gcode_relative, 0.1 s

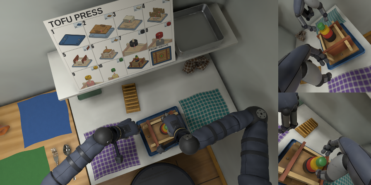R 429 -94 191, 0 0 -100, 100 0 0, 45, tips 15 15 124, 23 74 125, 6 75 125, -10 40 66, -22 39 60. L 457 75 163, 0 0 -100, -12 99 0, 26, tips 15 -27 124, 24 -67 126, 7 -67 125, -10 -40 66, -22 -39 59. Base. Camera 341 84 1180, 28 -11 -96, -33 -94 1

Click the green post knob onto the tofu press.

T1 G91 G1 X0.0 Y0.0 Z-2.0 A0.0 B0.0 C0.0 S32.5
T1 M100 (thumb) 0.0 1.5 0.1
T1 M100 (index) 0.0 0.9 0.0
T2 G91 G1 X0.0 Y0.0 Z0.0 A0.0 B0.0 C0.0 S25.4
